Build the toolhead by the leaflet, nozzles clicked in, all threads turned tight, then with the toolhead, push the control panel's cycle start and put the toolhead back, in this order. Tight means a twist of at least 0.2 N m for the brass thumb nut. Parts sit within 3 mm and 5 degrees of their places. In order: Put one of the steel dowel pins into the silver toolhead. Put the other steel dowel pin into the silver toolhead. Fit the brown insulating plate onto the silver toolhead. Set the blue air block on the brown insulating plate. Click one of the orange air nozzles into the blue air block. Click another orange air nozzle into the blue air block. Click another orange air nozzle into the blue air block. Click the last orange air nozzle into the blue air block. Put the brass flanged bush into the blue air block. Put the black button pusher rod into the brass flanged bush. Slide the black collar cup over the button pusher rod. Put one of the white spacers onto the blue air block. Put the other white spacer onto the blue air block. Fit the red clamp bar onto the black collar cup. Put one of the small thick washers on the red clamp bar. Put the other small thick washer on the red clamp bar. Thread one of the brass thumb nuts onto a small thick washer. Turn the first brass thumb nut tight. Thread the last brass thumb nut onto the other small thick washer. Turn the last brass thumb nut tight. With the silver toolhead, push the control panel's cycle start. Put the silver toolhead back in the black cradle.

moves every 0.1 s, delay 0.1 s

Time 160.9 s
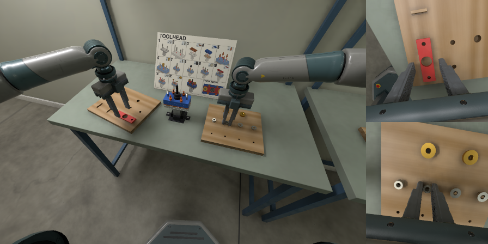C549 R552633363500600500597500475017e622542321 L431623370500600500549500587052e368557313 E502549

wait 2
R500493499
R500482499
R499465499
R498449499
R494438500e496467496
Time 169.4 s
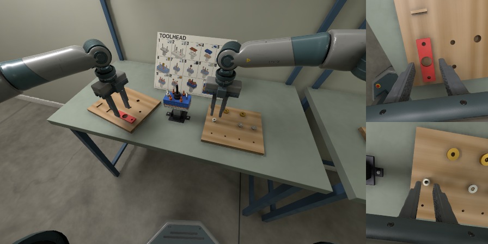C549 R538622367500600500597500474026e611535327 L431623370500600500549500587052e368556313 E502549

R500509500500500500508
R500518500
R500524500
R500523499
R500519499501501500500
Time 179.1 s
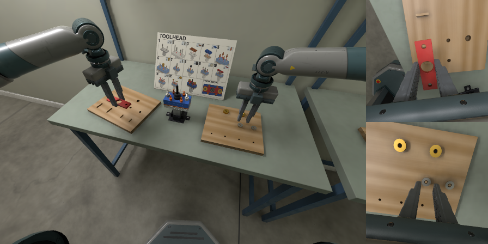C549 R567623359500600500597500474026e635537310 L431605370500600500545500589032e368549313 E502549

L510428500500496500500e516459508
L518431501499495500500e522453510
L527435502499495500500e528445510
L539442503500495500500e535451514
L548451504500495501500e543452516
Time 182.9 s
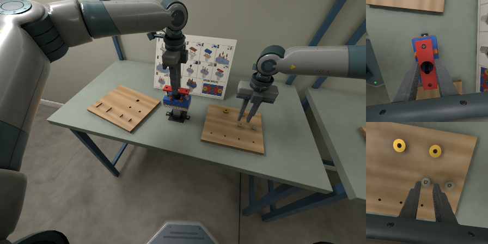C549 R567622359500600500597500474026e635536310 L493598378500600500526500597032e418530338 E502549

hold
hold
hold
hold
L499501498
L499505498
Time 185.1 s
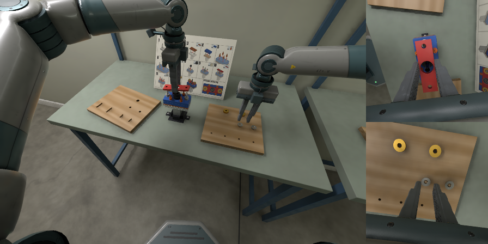C549 R567622359500600500597500474026e635536310 L493596378500600500526500597032e418528337 E502549

hold
L499501499502501507500
L499503499504501512500
L500505499504501513500
L500507499
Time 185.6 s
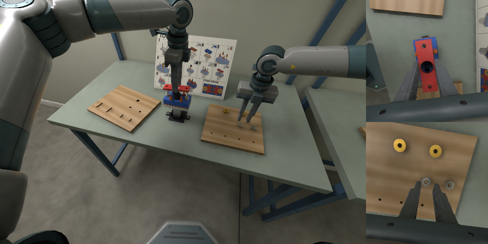C549 R567622359500600500597500474026e635536310 L494596378492600502527500596032e422527338 E502549

L499507499
L498508499
L498509499
L499510499
hold
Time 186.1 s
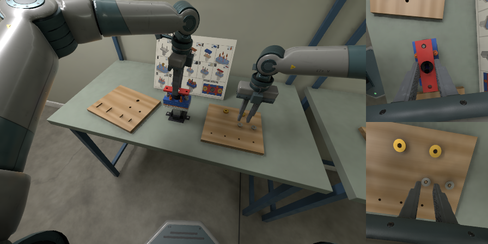C549 R567622359500600500597500474026e635536310 L493600378487599504527500596032e425527338 E502549

hold
hold
hold
L499501499
L499502499
L500503499
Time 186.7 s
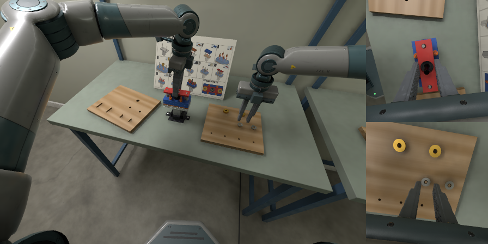C549 R567622359500600500597500474026e635536310 L494601378487599504527500596032e425528339 E502549

L499503499
hold
L499501499
hold
hold
L499502499
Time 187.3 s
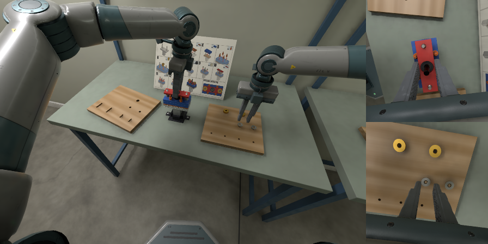C549 R567622359500600500597500474026e635536310 L494603378487599504527500596032e425529339 E502549

L499504499
L499506499
L499506499
hold
hold
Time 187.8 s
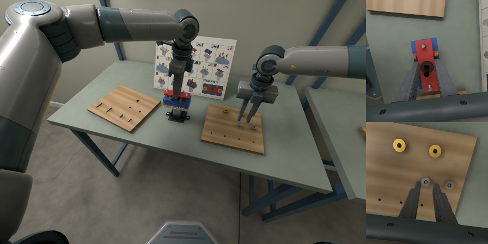C549 R567622359500600500597500474026e635536310 L494604379487599503527500596032e425530339 E502549

hold
R499499499500500500510 L499503499500500500520
hold
R499499499
hold
L496492498
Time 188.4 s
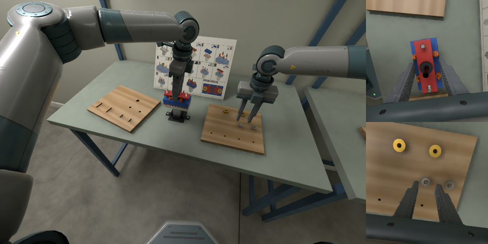C549 R567622359500600500597500474036e635536310 L494605378487599503527500596052e425531339 E502549

L491482499e493489496
L478477500500500499500
L461479501500500498500
L445486502499500497500
L436491503499500497500
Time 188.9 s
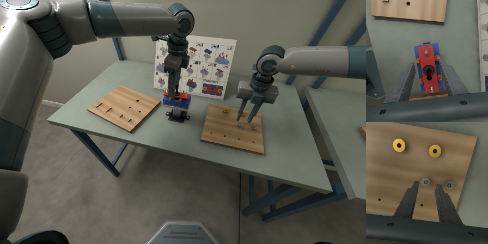C549 R567622359500600500597500474036e634536310 L490601378488599504527500596052e420527338 E502549

L433492503499500497500e445502483
L434493503499500497500e448501481
L434492502
L434493502499499497500
L434492503
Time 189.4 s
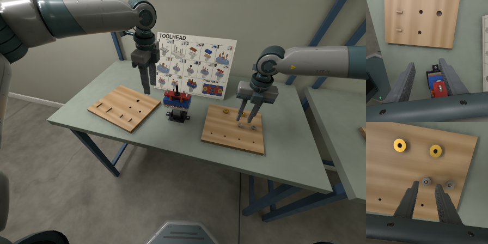C549 R567622359500600500597500474036e635536310 L463597380492600503527500596052e398527330 E502549

L434493503499500497500
R499504500500501499500 L434493503499500498500
R499512500 L434493502499500497500e463506476
R498519500 L434493502e466504475
R499520500 L435493503499500498500e470502476
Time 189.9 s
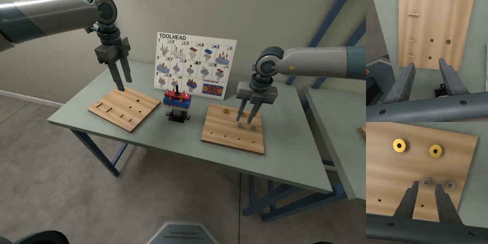C549 R567624359500600500596500474036e635537311 L437594381497600501527500596052e379530320 E502549

R499518500 L442493502499500498500
R500514500 L451494502
R500510499 L465495500
R500506499 L480497500500500499500
hold
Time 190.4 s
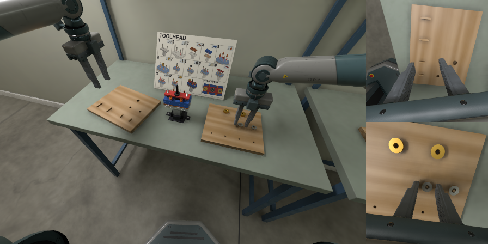C549 R567631359501600500596499474036e634540312 L414592382500600500526500596052e369531311 E502549

L498499499500500500500
L500499499
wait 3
L501499499
L502498499
hold
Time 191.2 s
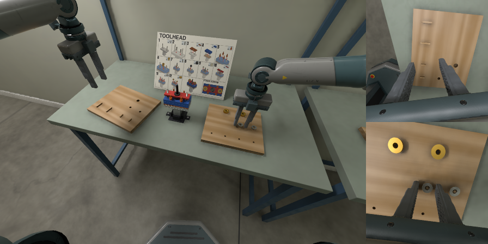C549 R567632359501600500596499474036e634541312 L412592383500600500527500596052e368531310 E502549

hold
hold
hold
R501499499500501500464
hold
hold
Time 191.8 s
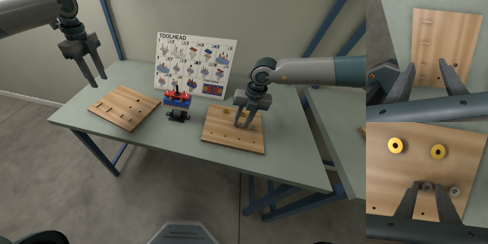C549 R567631359501600500596499473032e634541312 L413592383500600500527500596052e368531310 E502549

R500499499
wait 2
R500494499
R500483499
R500469499
R499454500
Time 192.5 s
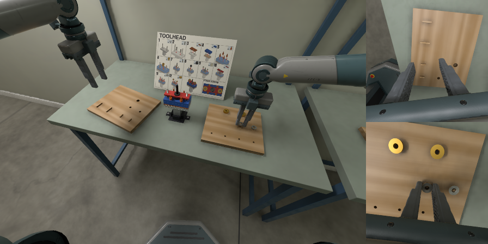C549 R567630359500600500596499473022e634540312 L413592383500600500527500596052e368531310 E502549

R495444500e497472497 L500499498
R490437502500499500500e492468500
R481436504e485467505
R473439507e477469511
R463446509e468472518
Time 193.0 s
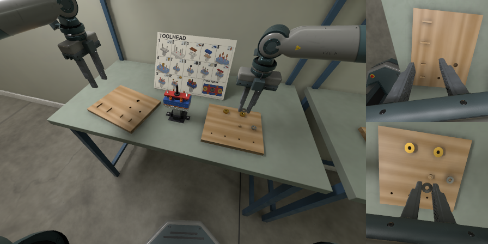C549 R564609360500600500596500473022e633530311 L413592382500600500527500596052e368531310 E502549

R453455512e460475523
R445465514e452479528
R440475516e447484530
R437484516e444490530
R436492517e442495529
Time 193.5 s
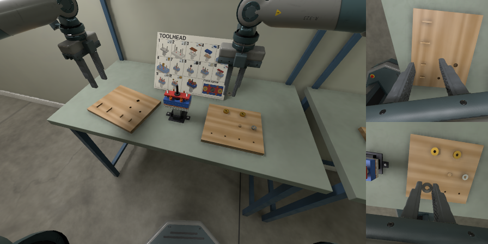C549 R543591366501600500596499473022e617519319 L413592382500600500527500596052e368531310 E502549

R435496517e439498528
R435499517e438501526
R434499517e437502523
R434499517
R434499517
